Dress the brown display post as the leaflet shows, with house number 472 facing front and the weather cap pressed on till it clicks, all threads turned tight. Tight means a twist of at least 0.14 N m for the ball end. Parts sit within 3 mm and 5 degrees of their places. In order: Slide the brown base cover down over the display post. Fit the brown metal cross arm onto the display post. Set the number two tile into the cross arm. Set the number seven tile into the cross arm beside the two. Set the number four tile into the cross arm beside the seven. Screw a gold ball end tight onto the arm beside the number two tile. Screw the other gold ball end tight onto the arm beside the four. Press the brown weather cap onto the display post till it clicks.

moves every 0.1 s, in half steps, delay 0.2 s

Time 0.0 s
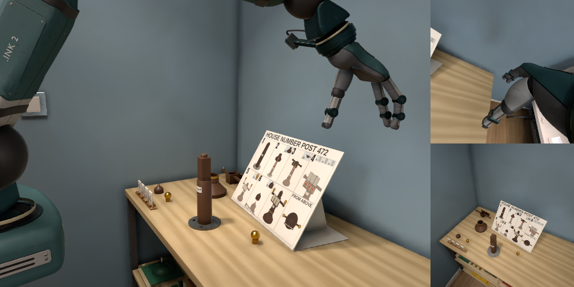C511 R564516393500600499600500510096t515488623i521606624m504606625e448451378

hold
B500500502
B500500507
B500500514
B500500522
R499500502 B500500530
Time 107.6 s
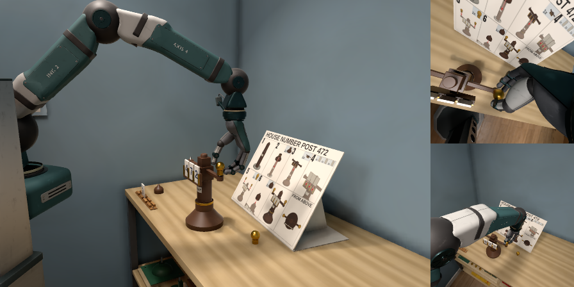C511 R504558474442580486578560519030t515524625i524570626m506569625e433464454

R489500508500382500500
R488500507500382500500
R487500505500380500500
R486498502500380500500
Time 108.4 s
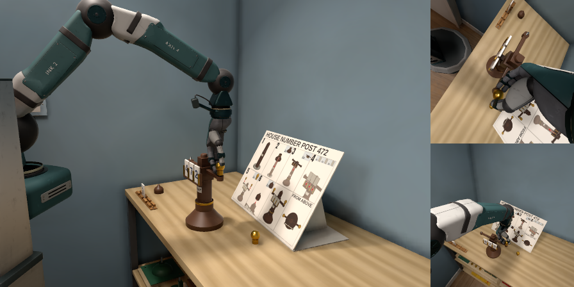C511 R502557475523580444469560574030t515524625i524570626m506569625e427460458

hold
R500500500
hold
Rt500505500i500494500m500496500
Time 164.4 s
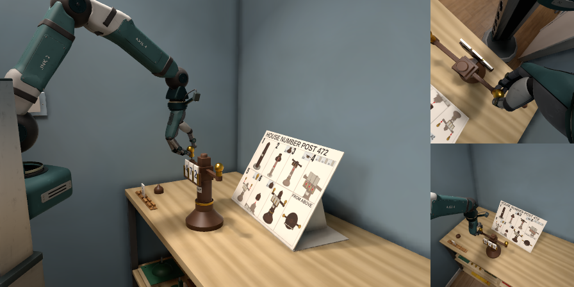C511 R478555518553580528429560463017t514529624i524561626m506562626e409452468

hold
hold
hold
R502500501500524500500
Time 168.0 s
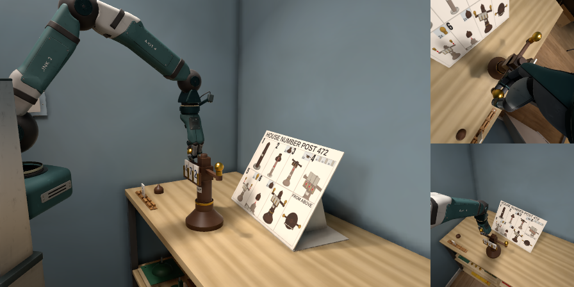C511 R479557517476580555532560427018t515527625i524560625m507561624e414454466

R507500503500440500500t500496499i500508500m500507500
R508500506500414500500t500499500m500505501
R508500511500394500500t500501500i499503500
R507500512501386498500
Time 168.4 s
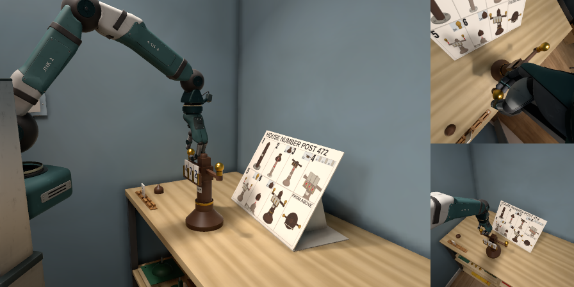C511 R479557517462580547550560438028t515523624i524566625m507567624e416455466

R505500513501384498500
R500500513500384500500
R498500514500384500500
R494500513500384500500
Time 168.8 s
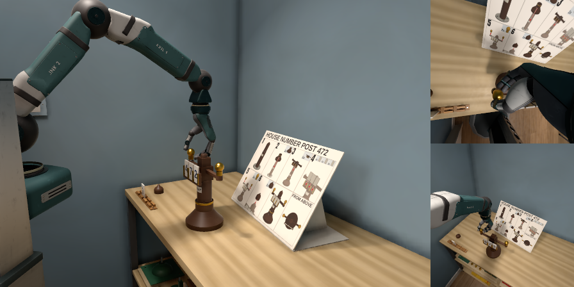C511 R480557518440580506579560492030t515524624i524569625m507570625e421459470

R493500510500384500500
R491500509500384500500
R489500508500384500500
R487500505500384500500
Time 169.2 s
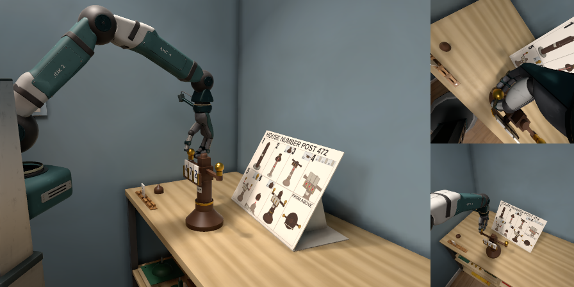C511 R480557518456580459558560554030t515524624i524569625m507570625e422462474

R486500502500384500500
R487500498500384500500
R487500496499386502500
R487500494499384502500
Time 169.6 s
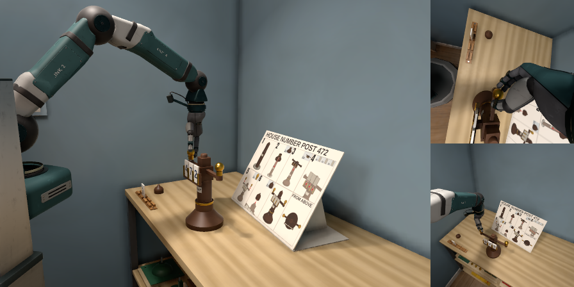C511 R479557519501580440498560580030t515524624i524569625m507570625e420462476

R490498493500384500500
R492500489500384500500
R493500488500384500500
R495500487500384500500
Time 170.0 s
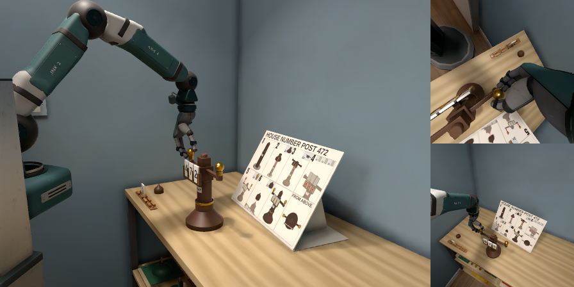C511 R478557519541580456445560558030t515524624i524569625m507570625e415458474

R500498487499388502500
R502500487499404502500
R502500492500424500500
R502500496500456500500
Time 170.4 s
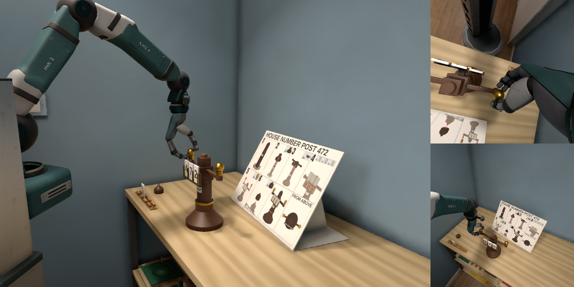C511 R478557518560580507421560490030t515524624i524569625m507570625e411454470

hold
hold
hold
R499498502t500506500i500496500m500495500
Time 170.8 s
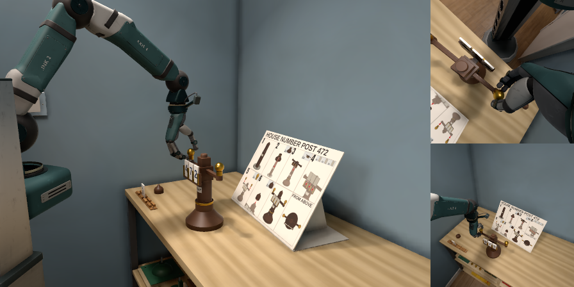C511 R478557517553580528429560463030t515524624i524569625m507570625e410453468

R498498504
R500498504500504500500t500505500i500496500m500495500
R499500502500506500500t500499500i500496500m500499500
R499500502500510500500t500501500i500501500
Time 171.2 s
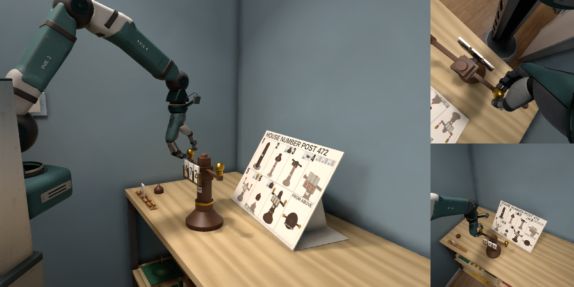C511 R478557518553580527429560463022t515528625i524566625m507566625e410453468

R499500502500518500500t500506499i500499500m500497499
R498500504500538500500t501511497i499497499m500495498
R498502508500560500500t500506498i500497499m500497499
R499502511500586500500t501506498m499496498
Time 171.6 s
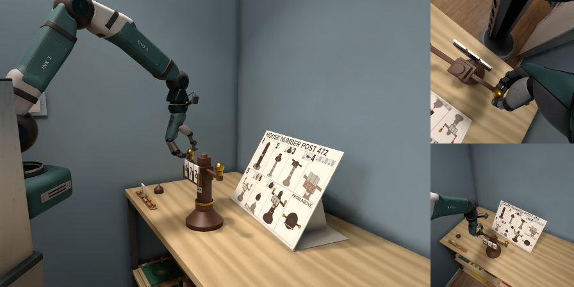C511 R478557518555580523426560469022t515528625i524566625m507565625e410453469

R500500513500604500500t502508498
R505500513500614500500t503509498i499497500m500496499
R506502512500616500500t503509498i499496499
R508502511501616498500t503510498i499495499m500498500
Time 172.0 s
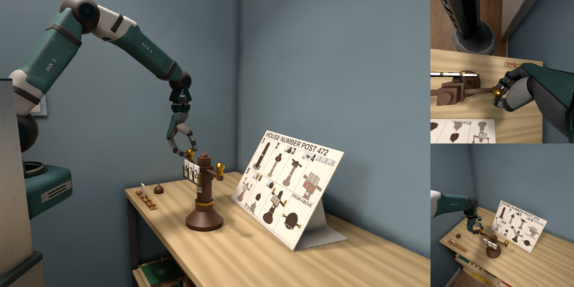C511 R478557519557580483423560522018t514530624i524565625m506561624e412455472

R509500509501616498500t504512497i499495498m500498499
R511500505500616500500
R512500503500616500500
R512500503501614498500i499496499
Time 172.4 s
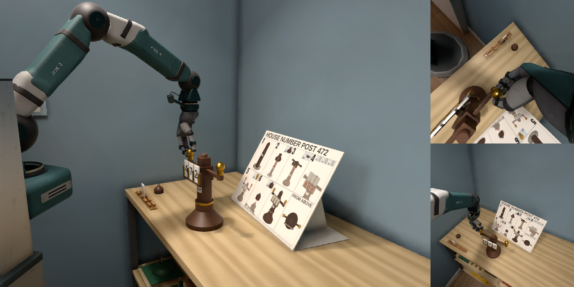C511 R479557519525580445465560572017t513530624i524564625m506560624e417460476

R511500501501614498500t506513496
R510500498500616500500
R509500495500616500500
R507498495501616498500t507513497
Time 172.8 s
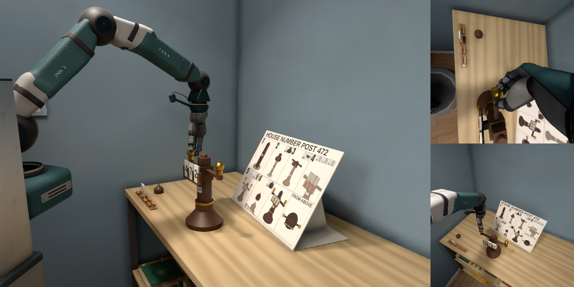C511 R480557519477580444530561574017t512530624i524564625m506560623e421463476

R505498494501616498500
R503500493500616500500t508513497
R502500492500616500500
R497500492500616500500
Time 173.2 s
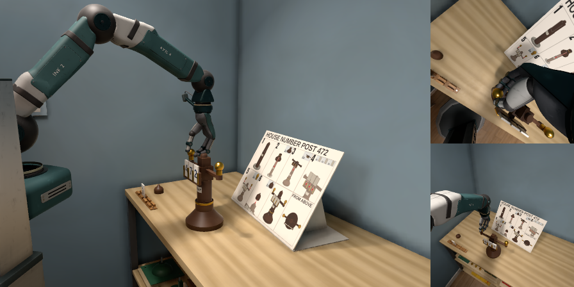C511 R480557518443580480575560527017t512530624i523564625m506561624e422462472

R495500491500616500500
R493500492500616500500
R492500494500614500500
R493500497500596500500t508511497i499494499m499497499
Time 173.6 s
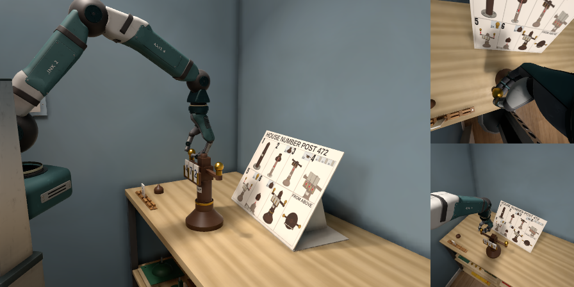C511 R479557517447580529570560462017t513531624i524564625m506561624e419458468

R495502497500576500500
R496502498499544502500
hold
R502502501
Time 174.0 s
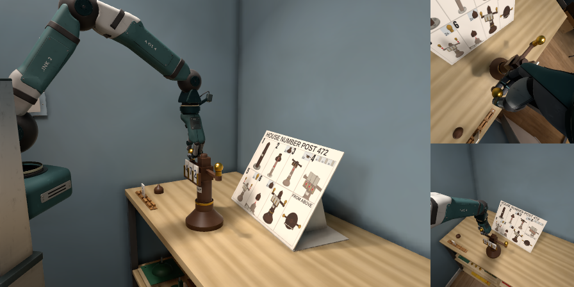C511 R479557517475580555534560428017t515530624i524564625m505560623e415454466

hold
R500500500500500500500
hold
hold
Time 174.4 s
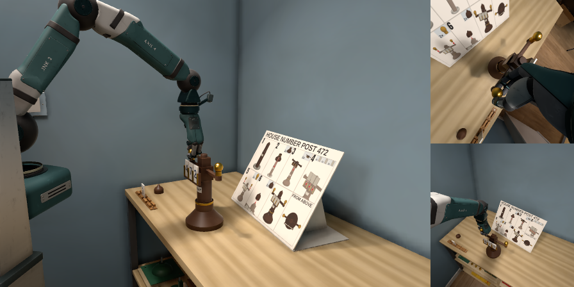C511 R479557517476580555531560426017t515530624i524564625m505559623e414454466

hold
R500500500500500500500
hold
hold
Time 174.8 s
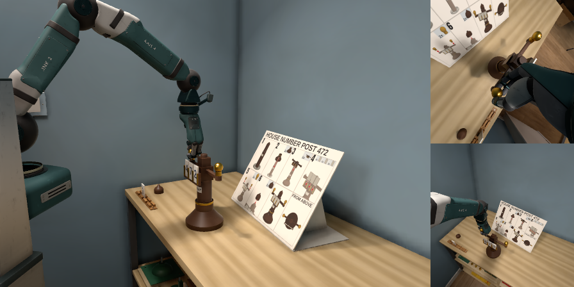C511 R479557517476580555531560426017t516530624i524564625m505559623e414454466

hold
Rt504512496m501500499
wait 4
R502502501500498500500t502507498i499497499m500499500
R504502502500494500500t500501500i500499500m500499500
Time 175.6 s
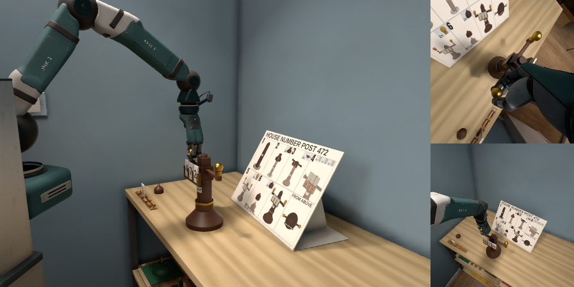C511 R479557517476580555531560426017t516530624i524565625m506560623e414454466

R504502502500490500500t500498500i500502500m500502500
R505502503500482500500t501496500i500504500m500505500
R505500503500462500500i500504500
R506500505500440500500
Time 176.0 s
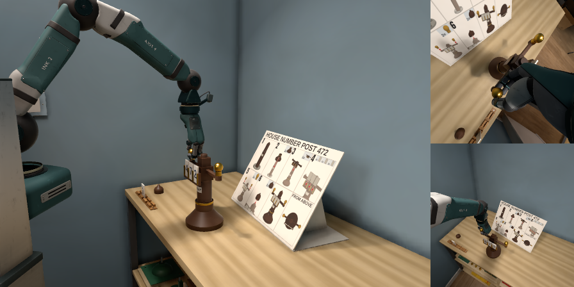C511 R479557517474580554535560428020t515528624i524566625m506561623e414454466

R508500506500414500500t500498500i500501500m500503501
R509500509500396500500t499499500m500503502
R506500512500386500500m500503502
R503500512500384500500m500503501
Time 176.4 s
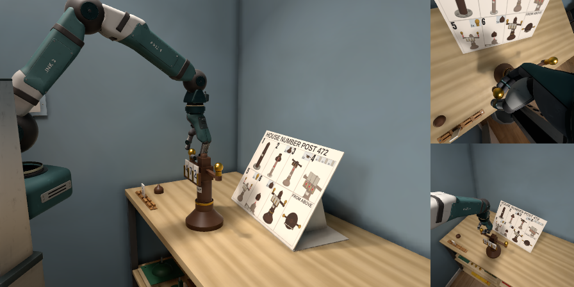C511 R480557518451580535565560454027t516525624i524569625m506566623e417456467

R500500513500384500500
R499500515500384500500
R496500513500384500500
R493500510500384500500
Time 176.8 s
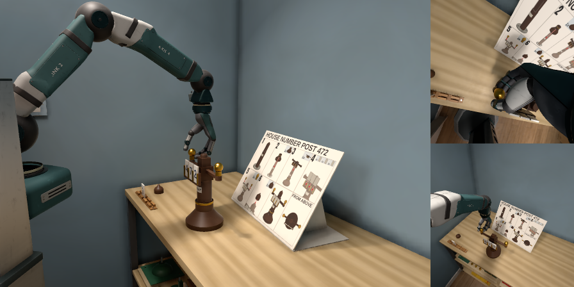C511 R480557518440580493579561509029t515525624i524569625m506569625e422461471

R489500508500384500500
R488500507500384500500
R487500505500384500500
R488500503500384500500
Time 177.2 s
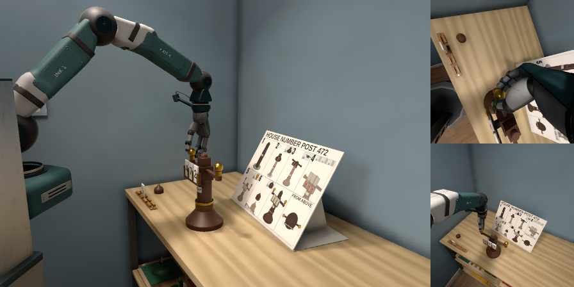C511 R479557519471580447539560570029t515525624i524569625m506569625e422463475

R487500498500384500500
R487500496500384500500
R487500494500384500500
R490498493500384500500
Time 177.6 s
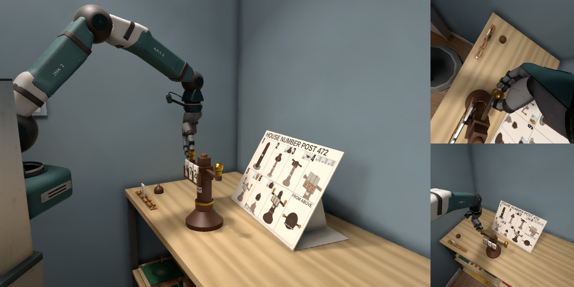C511 R478557519520580443474560575029t515525624i524569625m506569625e418461476

R492498489499384502500
R494500488499384502500
R497500488500386500500
R499500488500388500500
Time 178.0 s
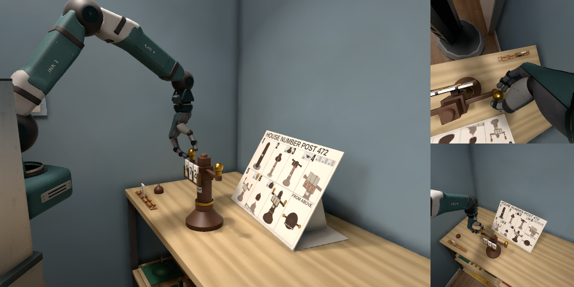C511 R478557519556580477426560530030t516524624i524569625m506569625e413457474

R501500489500402500500t499501500
R502500492499424502500
R502500496499456502500
R501500498500484500500
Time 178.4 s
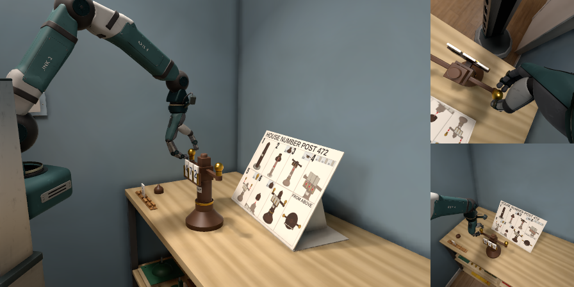C511 R478557518558580517424560477030t515524624i524569625m506569625e410453469

hold
hold
R500500500500502500500t500505500i500496500m500496500
hold
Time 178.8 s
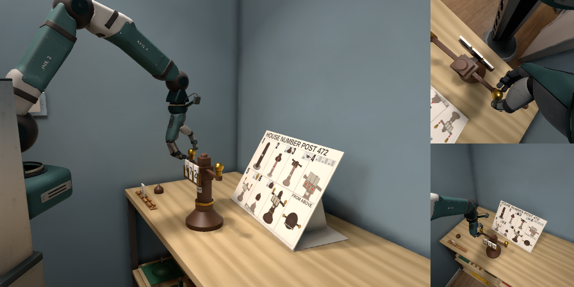C511 R478557518553580528429560463030t515524624i524569625m506569625e410453468

R498498499500504500500t501500500i500496500m500496500
R498498499500506500500i500496500m500496500
R500500500500512500500i500496500m500496500
R499500502500518500500t500499500i500495500m500496500
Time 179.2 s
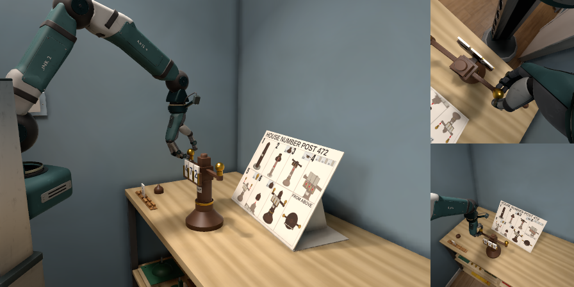C511 R478557518554580527429560464023t515526625i524565625m506565625e410453468

R500500504500538500500i500495500m500500501
R498500508500560500500t500502500i500499500m500499500
R499500511500586500500t500508499i499499499m500498499
R500500513500604500500t501512497i499497498m500495498
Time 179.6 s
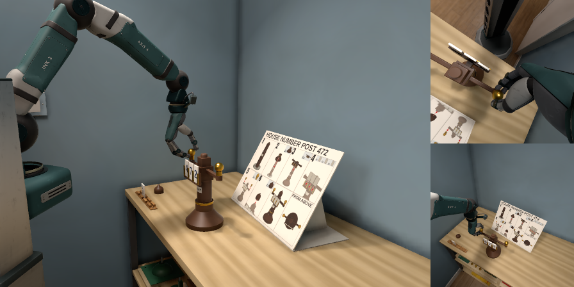C511 R478557518557580518424560475022t515524625i524561626m506562626e410453469

R505500513500614500500t502515496i499494498m500494497
R507502512500616500500t503511497i499495498m500495498
R509502509500616500500t502509498i499496499
R510500507500616500500t502509498
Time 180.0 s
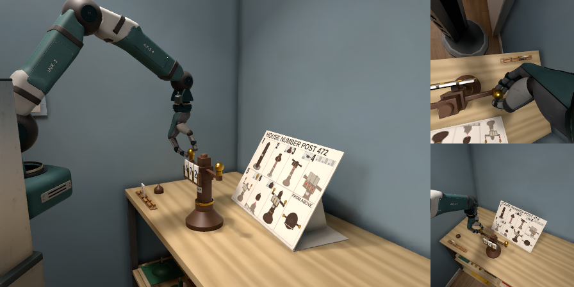C511 R478557519553580471430560538019t514527624i524561625m507562625e413456473

R511500505500616500500t502510498i499495499
R514502502501616498500t502509498m499496498
R513500500501616498500
R512500497500616500500i499496499
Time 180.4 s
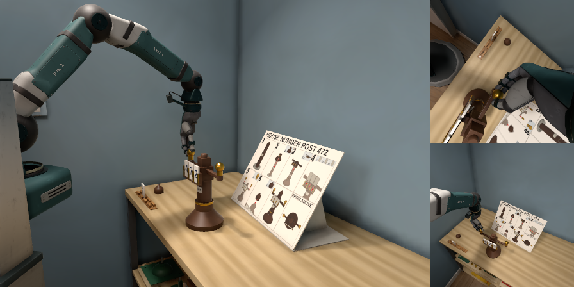C511 R478557519513580441481560577019t514527624i524561625m507562625e418461476

R512500494500616500500t503511497i499495498m500496498
R511500492500616500500t503509498i499496498m500496499
R510500489500614500500m500497499
R508500488500614500500
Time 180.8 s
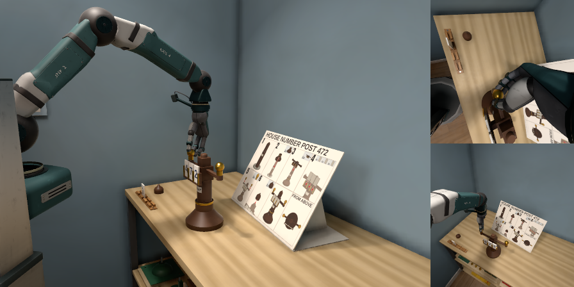C511 R479557519465580450545561565019t514527624i523561625m506561624e422463475

R503500488501616498500
R502500487501616498500
R497500488500616500500t503511498i499495499m500496499
R494500488500614500500t503512497i499494498
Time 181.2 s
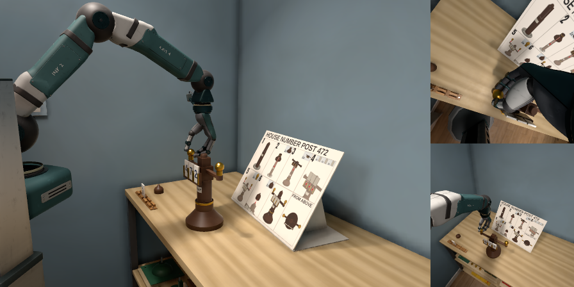C511 R480557518440580493579560510019t515527624i523561625m506561625e422461471

R492500489500616500500i499493498m500495498
R491502491499612502500
R491502496499596502500t502512497
R492500498500576500500
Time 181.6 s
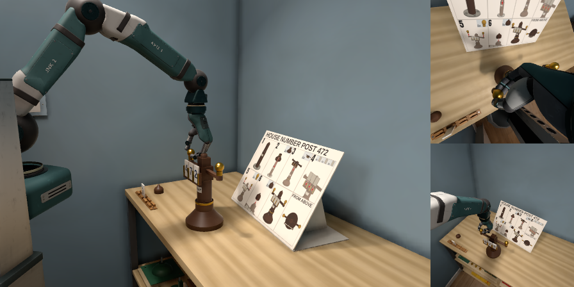C511 R479557517455580540561560448018t515528624i523561625m506561625e418457467

R494500499500544500500
hold
hold
hold
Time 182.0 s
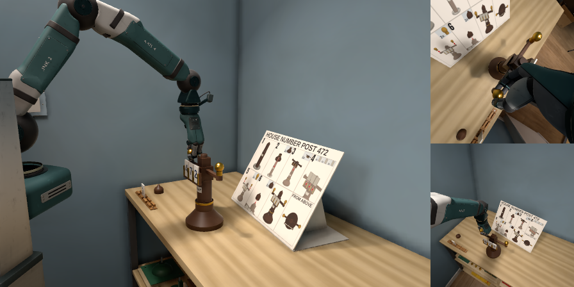C511 R479557517477580555531560427018t515528624i524561625m506561625e414454465

Rt501506499i500497499m500497499
R501500503500496500500t500499500i500499500m500499500
R501500503500490500500t500498500i500502500m500502500
R501502503500482500500t500496500i500504500m500505500
R505502504500462500500t500496500i500504500
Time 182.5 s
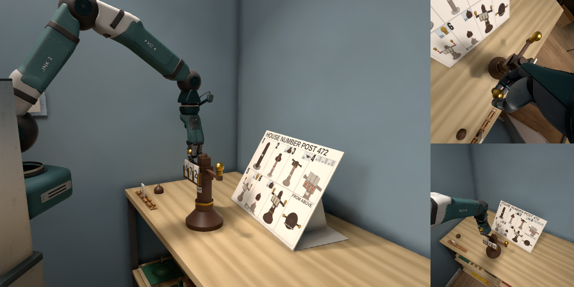C511 R479557517476580555532560427020t515527624i524562625m506562625e414454466

R506500505500440500500t500498500
R508500506500414500500i500503500m500502500
R509500509500396500500t500501500m500502500
R508500511500386500500i500502500m500502500
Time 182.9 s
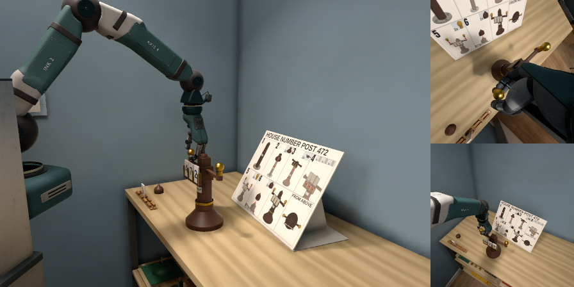C511 R479557517462580547550560438028t515523624i524566625m506566625e416455466

R505500513500384500500
R500500513500384500500
R498500514500384500500
R494500513500384500500
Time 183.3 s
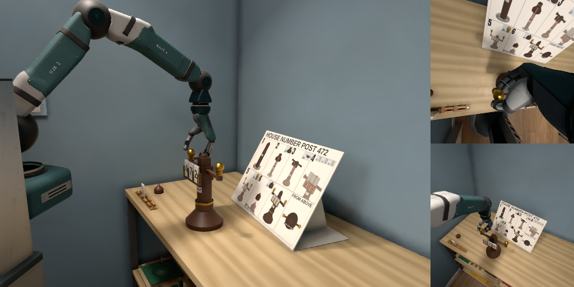C511 R480557518441580512578560484029t515524624i524568625m506568625e421460470

R493500510500384500500
R491498509500384500500
R489500508500384500500m501501500
R487502505500384500500
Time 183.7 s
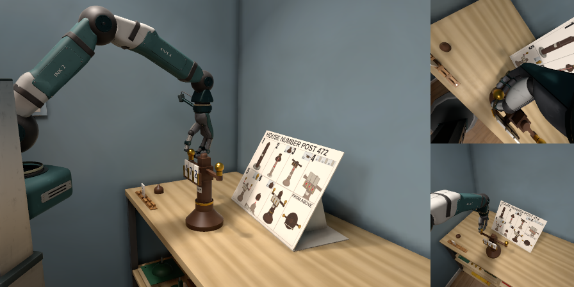C511 R479557519456580459558561554029t515524624i524569625m506569625e422463474

R486500502500384500500
R487498498500384500500
R487498496500384500500
R487500494500384500500
